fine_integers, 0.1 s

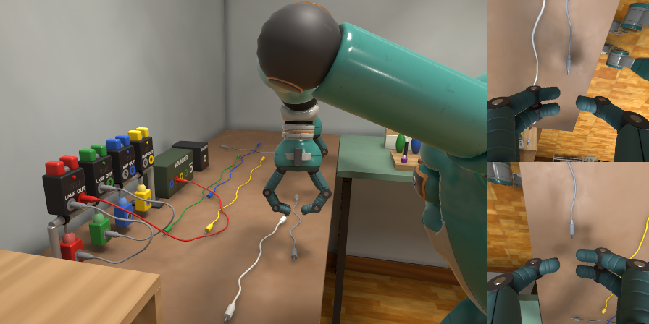R 428 -247 103, 3 -16 -99, 99 13 1, 19, tips 0 -19 129, 12 18 130, -12 17 130. L 401 89 102, -3 17 -99, -99 -13 0, 19, tips 0 19 129, 12 -18 131, -12 -17 131. Base. Camera 321 779 414, 25 -93 -29, -97 -26 0
42778,-24717,10305,19848,22601,-1436,1921,0,-1860,12946,1152,1808,13044,-1152,1734,13022,40121,8924,10232,-22751,19931,2006,1899,0,1866,12938,1151,-1753,13097,-1151,-1732,13066,0,0,0

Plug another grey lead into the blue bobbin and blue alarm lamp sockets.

43603,-24702,7905,19847,22600,-1433,1903,0,-1936,12977,1151,1781,13030,-1152,1808,13033,40218,8950,7832,-22749,19930,2005,1872,0,1878,12943,1152,-1824,13079,-1151,-1705,13052,0,0,0
